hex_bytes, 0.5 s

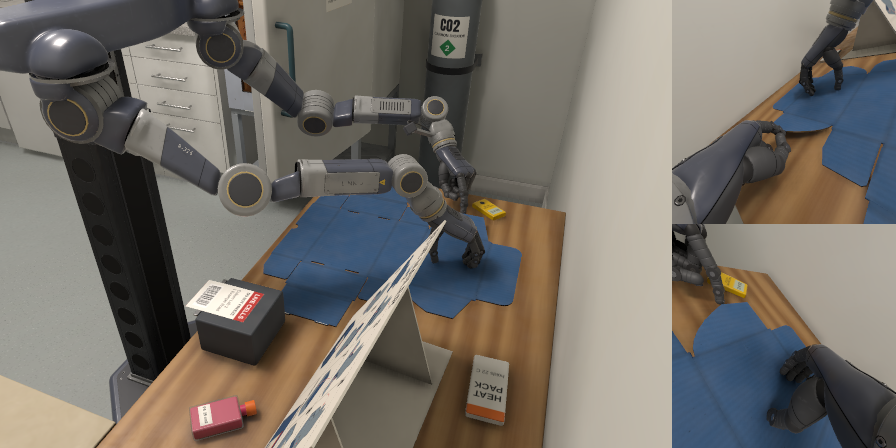R 240 690 906, 0 100 0, 100 0 5, 50, tips 14 12 125, 21 79 125, 4 77 125, -12 81 122, -27 83 109. L 274 693 1127, -12 95 -31, -58 19 79, 0, tips 33 -78 95, 27 -105 123, 5 -41 64, -10 -38 59, -22 -38 54. Base. Camera 1507, 0 56 83, 100 1 0

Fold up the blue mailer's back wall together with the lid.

7F67FD8018008008007218008008008098127F47F98338098008008008008008008218067BE7EF57F83EFFF8008008008247E47F08008008008008008008008008008008007FD
